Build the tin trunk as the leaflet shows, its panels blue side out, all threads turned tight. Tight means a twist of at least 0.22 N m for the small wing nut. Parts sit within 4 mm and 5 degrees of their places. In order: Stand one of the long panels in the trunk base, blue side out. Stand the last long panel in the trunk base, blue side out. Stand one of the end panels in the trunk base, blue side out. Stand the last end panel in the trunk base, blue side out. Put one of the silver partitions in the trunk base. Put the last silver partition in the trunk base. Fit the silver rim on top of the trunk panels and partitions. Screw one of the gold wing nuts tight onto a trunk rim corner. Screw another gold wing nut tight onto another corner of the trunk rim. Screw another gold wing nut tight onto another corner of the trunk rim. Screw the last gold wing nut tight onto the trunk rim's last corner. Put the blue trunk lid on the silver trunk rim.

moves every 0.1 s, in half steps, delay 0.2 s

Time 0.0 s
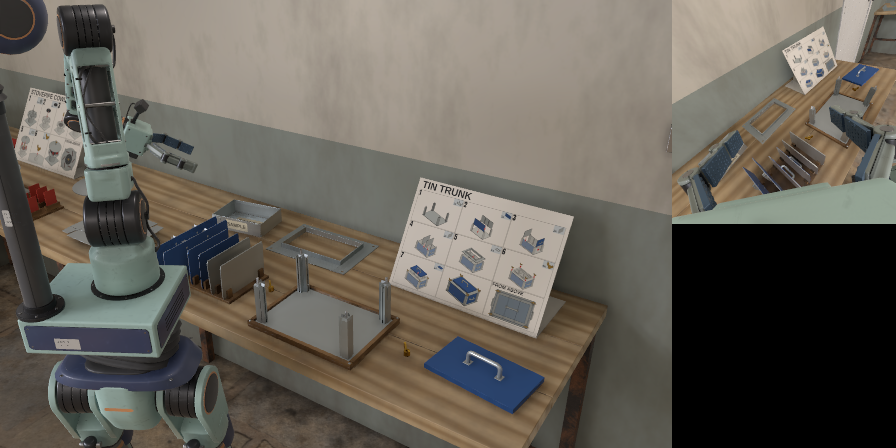C527 R406652635584550520526495404138e381560565

hold
B499500496
B497501485
B495501471
B492502458
B490503445
B488503436
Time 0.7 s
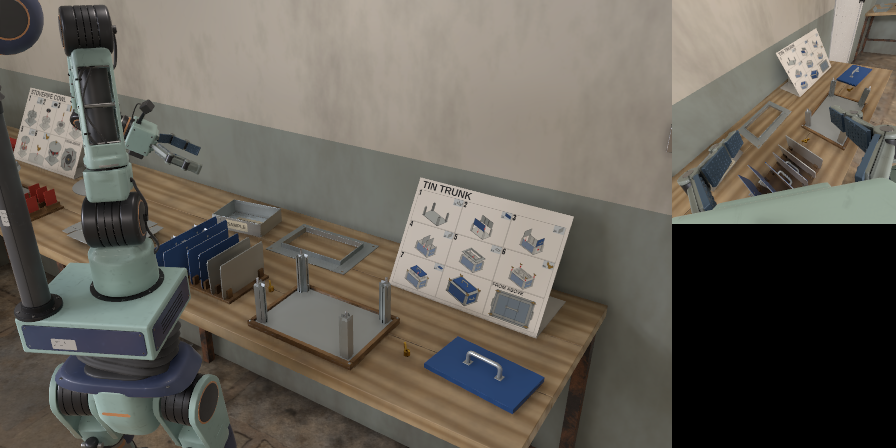C527 R413653631586550513518495402138e383560563

B487503430
B487504429
B487504429
B488504432
B489503439
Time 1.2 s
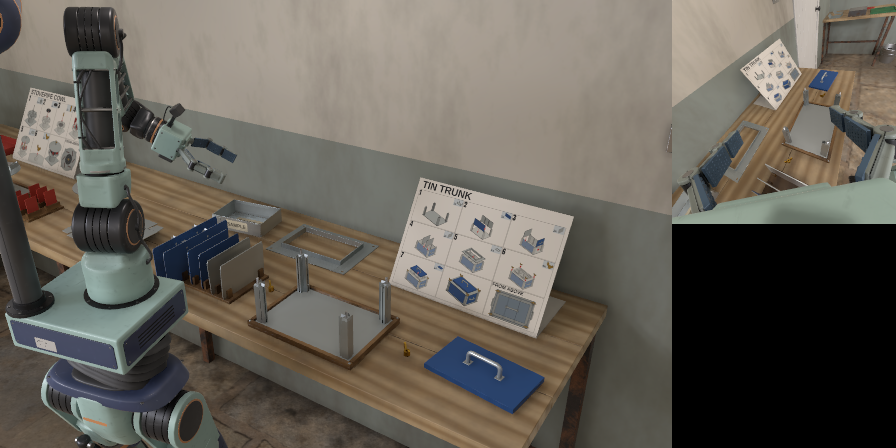C527 R435652614586550490492495400138e387560556

B490503448
B492502459
B495501471
B498500487
hold
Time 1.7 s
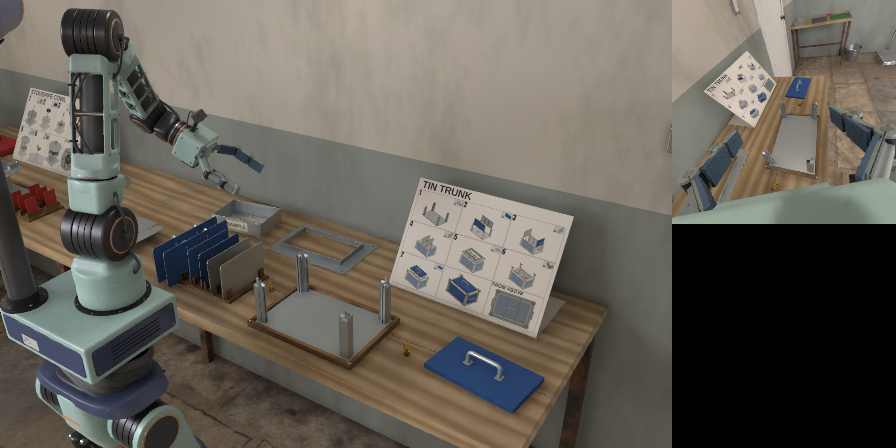C527 R447652599583550475474495404138e390560551

hold
R482514519500488502490 B500500499
R463532541501474504476
R449542553501466504500
R442548562501460504470
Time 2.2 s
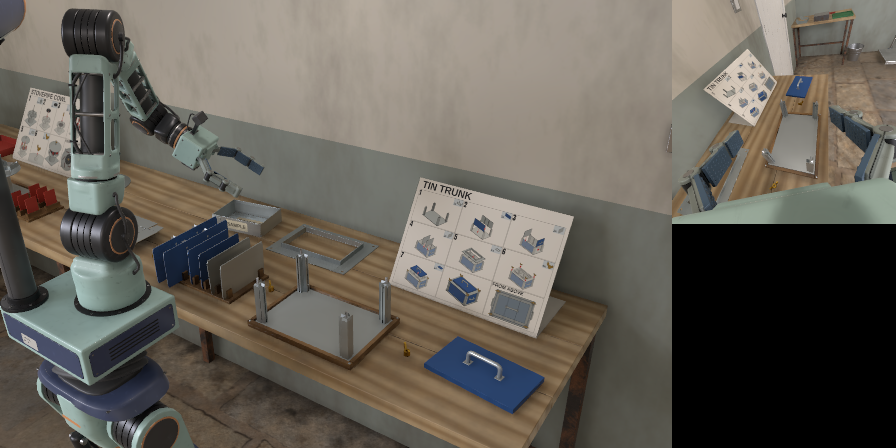C527 R444656603584551482482495402130e389560552

R440550565499458506500
R440550565499458506483
R440550563501460506500
R438550565501458508478
R440548563499458508500
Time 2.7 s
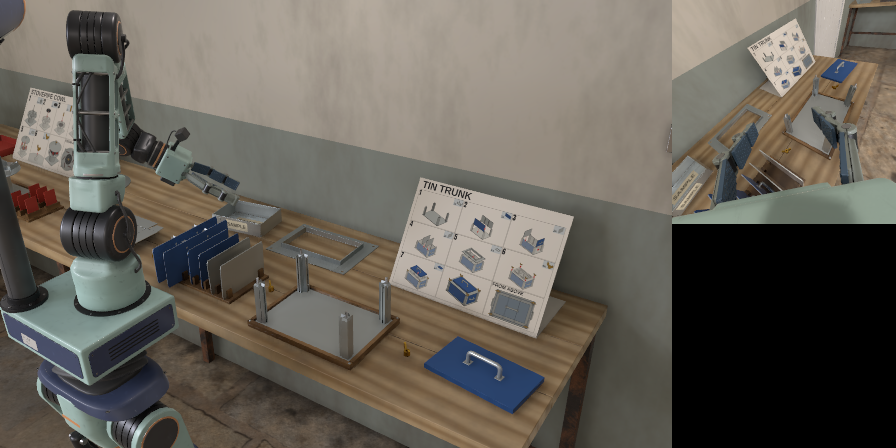C527 R427669620583555515521495402086e388562559

R440550563501458506477
R440550565501458506500
R440550563499458506478
R440548563499458506500
R440550563501458506478
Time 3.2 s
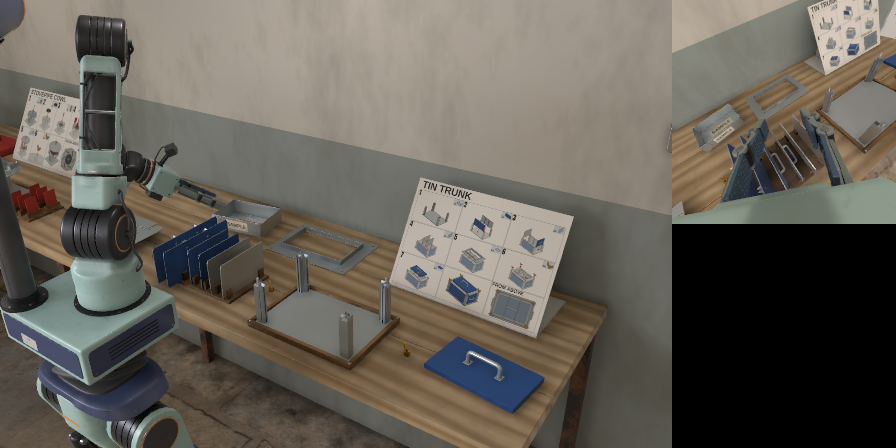C527 R411683638568559544557496418052e387566569

R442550560501460506500
R449550553501464506500
R466548535501474506500
R486542518
R497526506502496502500
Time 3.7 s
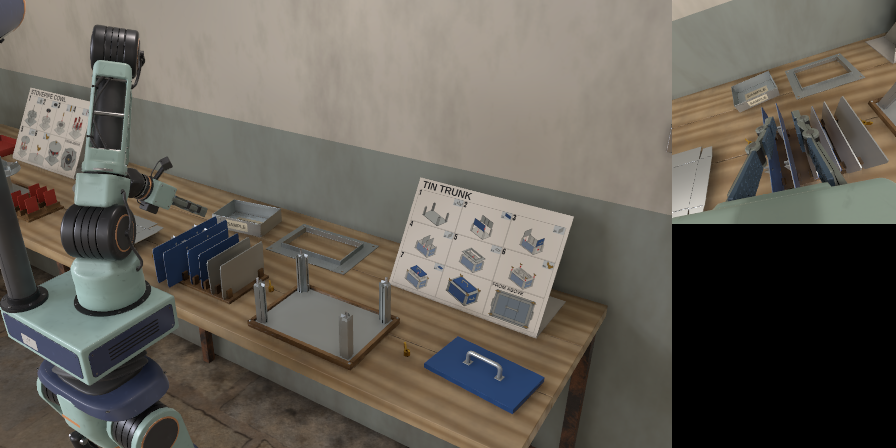C527 R397697653547562564581499441030e389574581

R498510502
R502502500500498500500
hold
hold
hold
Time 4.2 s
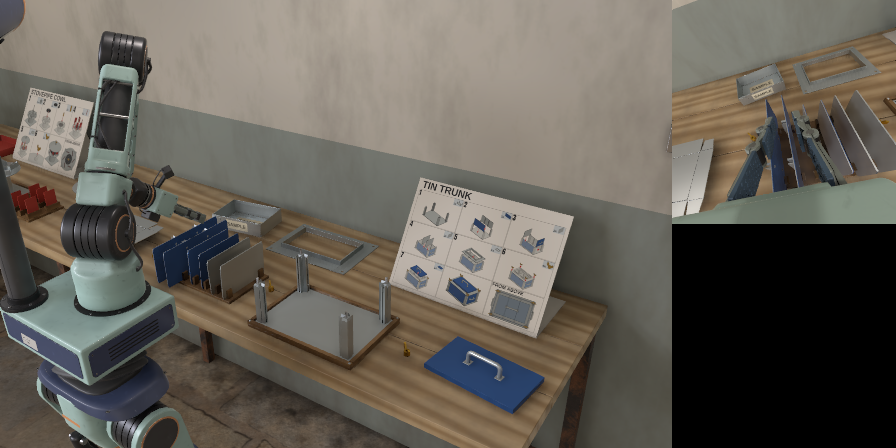C527 R396700654545561565582500443030e390577585

R500526502
R501550506
R499556506
R498548502
R500540500
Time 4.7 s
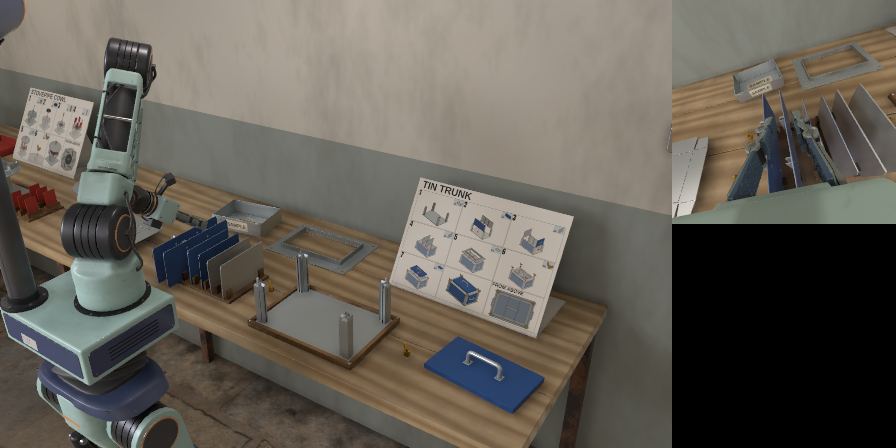C527 R396709655545562565582500443030e391584592

R502536500
R500524500
R500512500500500500470
R500504500
hold
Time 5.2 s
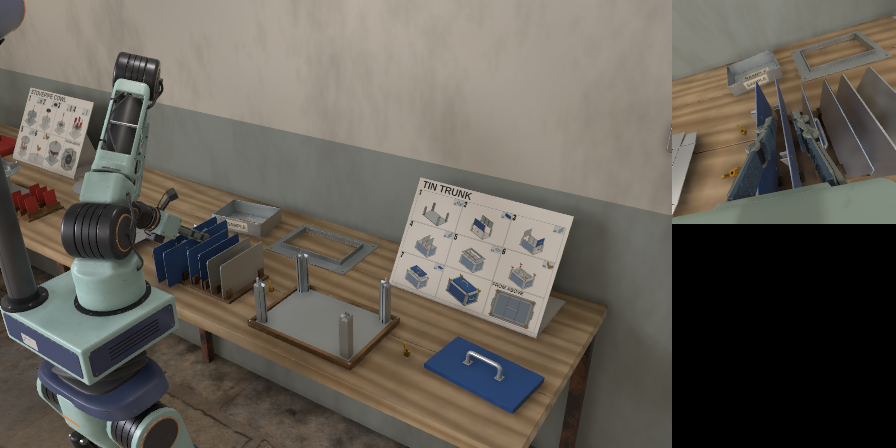C527 R396717655545561565582500443028e391591598

hold
hold
hold
hold
hold
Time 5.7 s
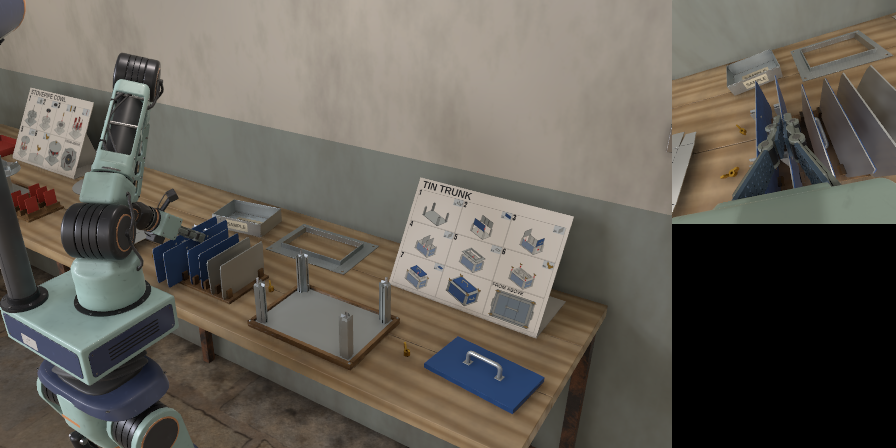C527 R396717655545561565582500443001e391591598

R500494500
R500472500e505478481
R500446500
R500418498
R500402500
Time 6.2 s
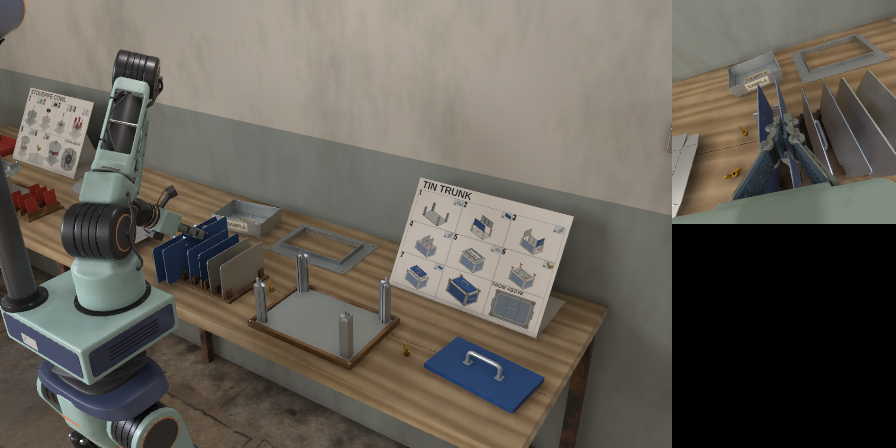C527 R396711655545562565582500443001e391586594

R500394500
R504394499
R514400486500508498500
R528412470502516498500
R548448451502528500500
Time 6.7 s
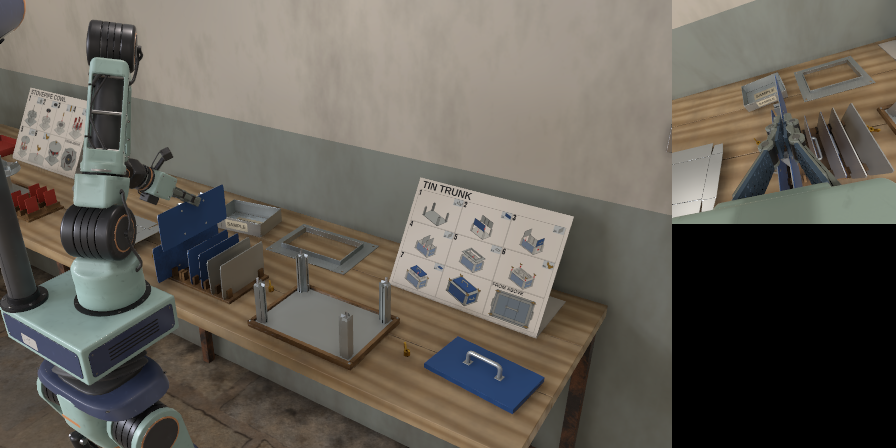C527 R398683653546562563581500441001e388566568

R567480432500538500500
R576496423500544500500
R576500421500544500500
R574500421500544498500
R578500419500544498500
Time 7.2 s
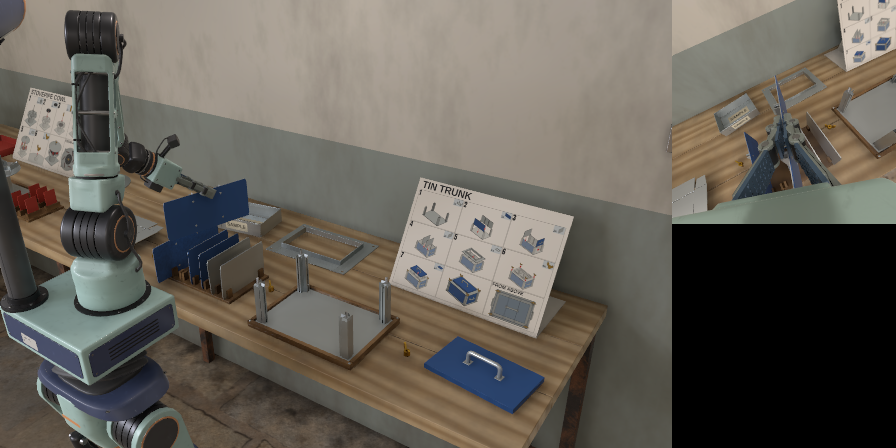C527 R414676635564562545557501418001e387561557

R576500421500544500500
R576500421500544500500
R574500421500542498500
R574500421500542498500
R574498419500544500500
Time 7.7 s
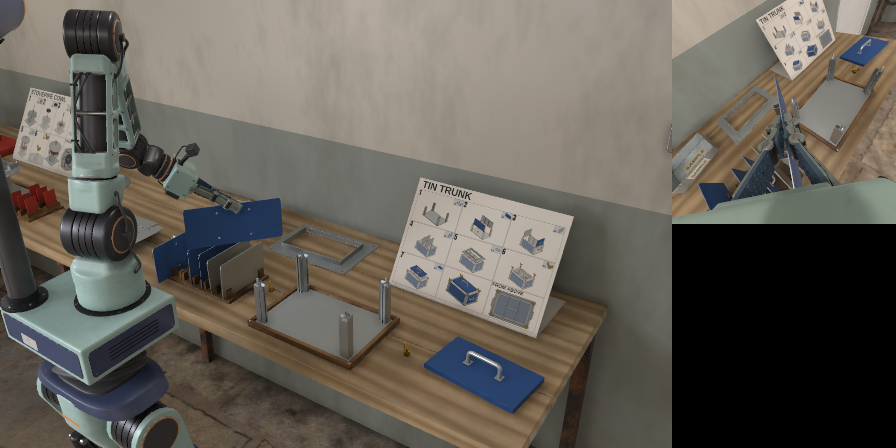C527 R435676613577562516520501402001e389560554

R574498419500544500500
R572498421498542498500
R572498421498542498500
R572498421500542500500
R572500420500542500500
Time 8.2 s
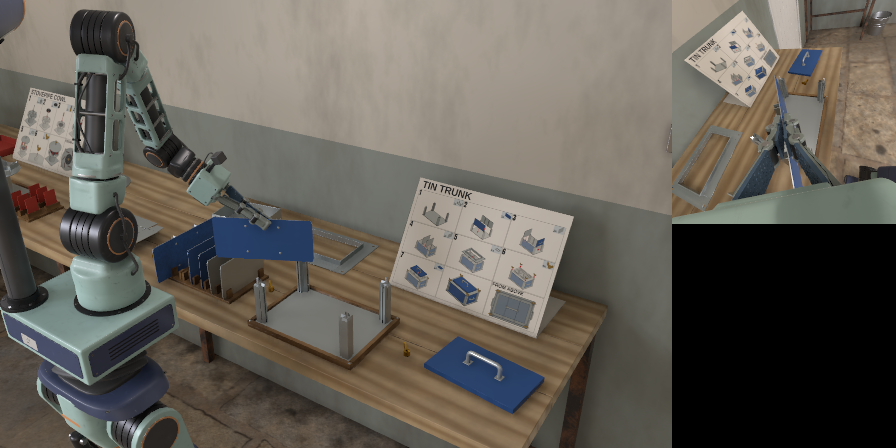C527 R455676591577562483479500402001e394561554

R572500421500542498500
R567502428500538498500
R546514449500526500500
R524524470500514500500
R509520489500506498500
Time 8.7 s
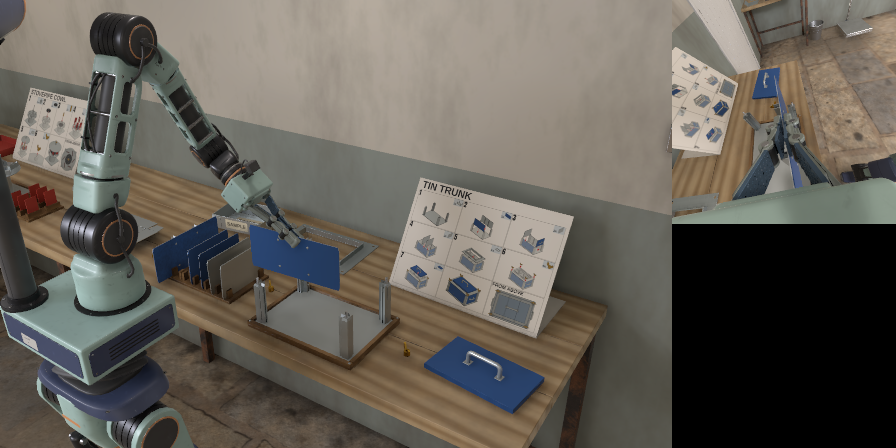C527 R473678572566562457445500416001e403563557

R504510497
hold
hold
hold
hold
R495514497
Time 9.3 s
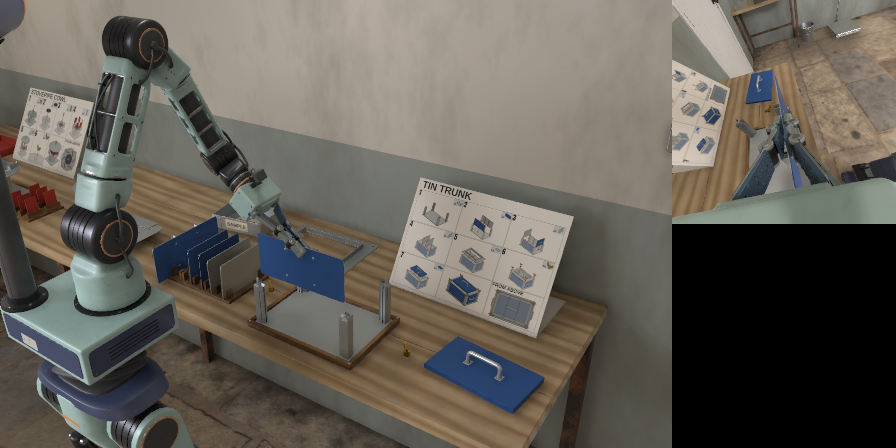C527 R474681570565562455443500418001e405565560

R493530495502502500500
R495536497
R498532498e521514517
R498530498
R498530500
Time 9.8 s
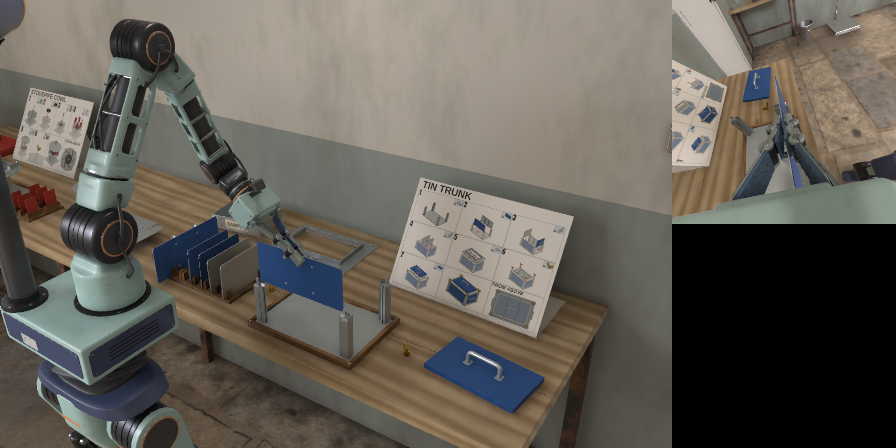C527 R473688570565562455442501418001e409568564

R498540500
R498554500
R500566500
R498572500
R498572500502500502500
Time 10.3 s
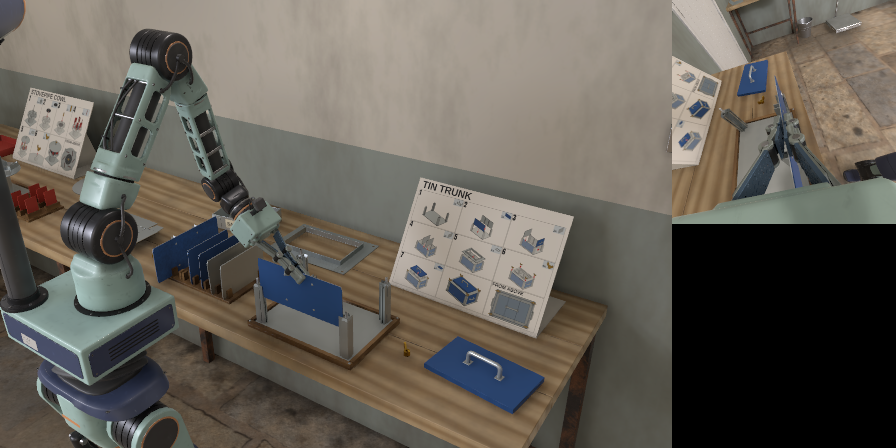C527 R473701569565561455442501418001e415576574

R498566500
R498548500
R498528500
R500514498
hold
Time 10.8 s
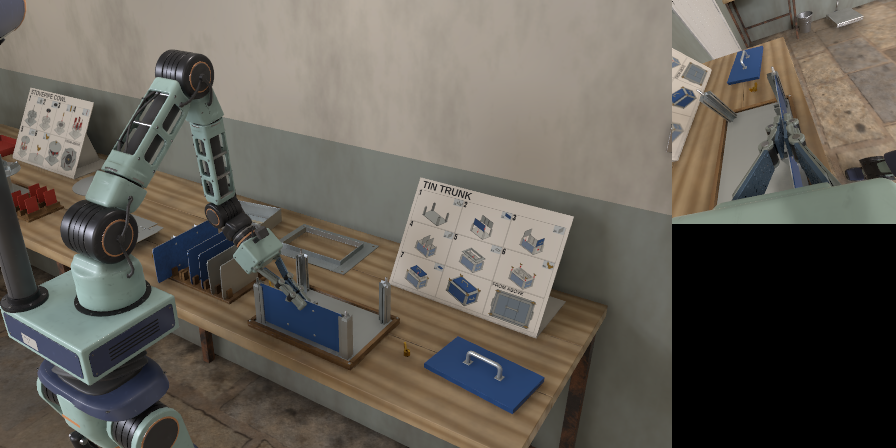C527 R473716570565562455442501418001e421587585

hold
R500504500500500502516
hold
hold
hold
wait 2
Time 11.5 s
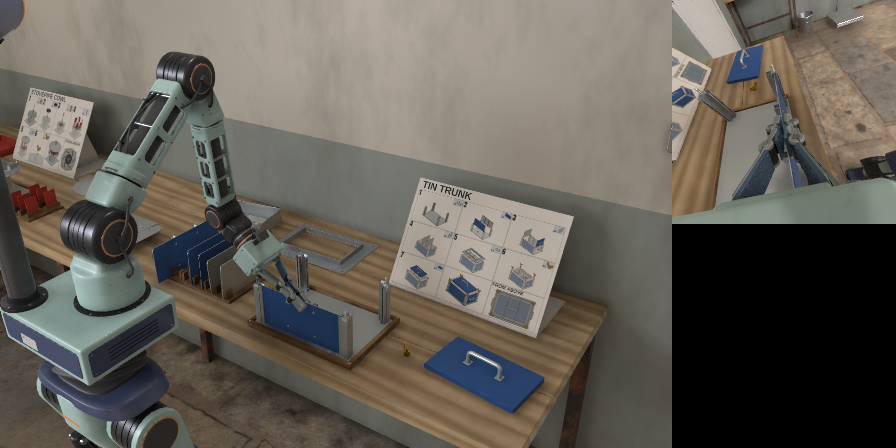C527 R473716570565562456442501418005e421587585

hold
hold
R500482500
R500450500
R497422505500498500500
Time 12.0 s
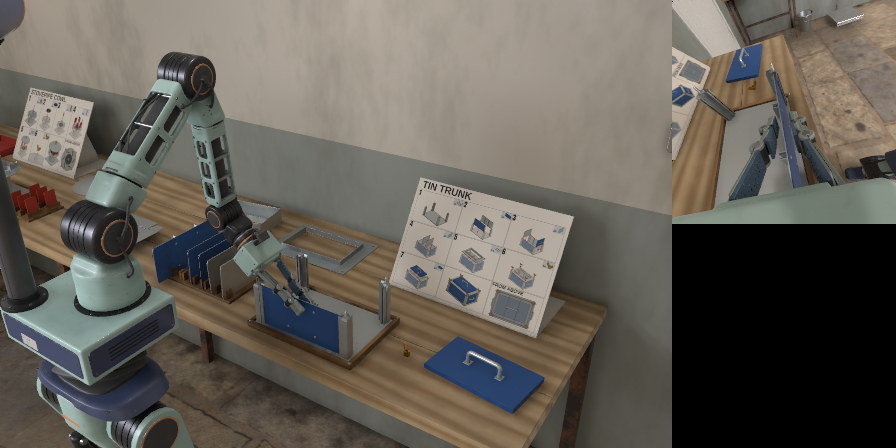C527 R473715570565562456443501418022e420586584

R489406512500494500500
R472420530500486500500
R447454556500472502500
R432482576499464504500
R426496581499462504500
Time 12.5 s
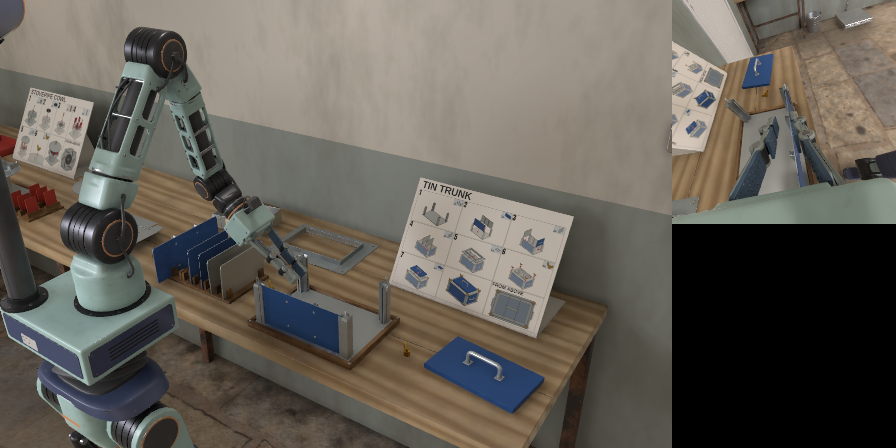C527 R467696576569563465453502412022e408570570

R424500581501460504500
R426502579501462506500
R424502581501460506500
R426502579501460506500
R426502581501460506500
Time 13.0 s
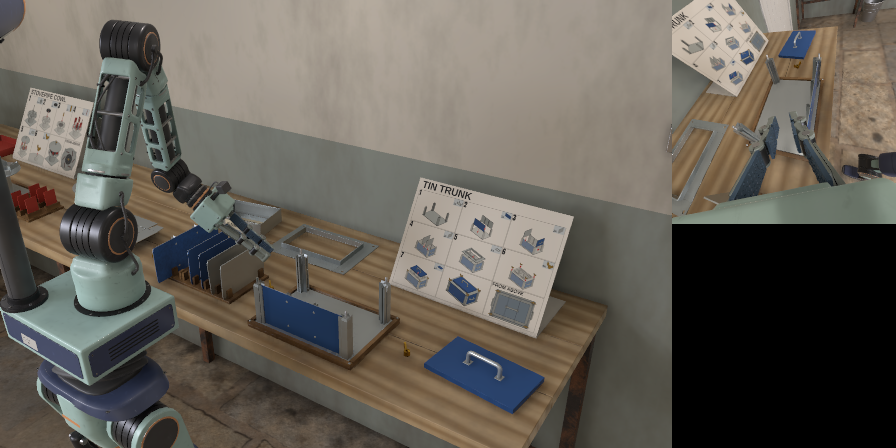C527 R446695598574566492489500401022e398568570

R426504579501462506500e487502506
R424508581501460504500
R426508579499462504500
R422508581499460506503
R424508581499460504500
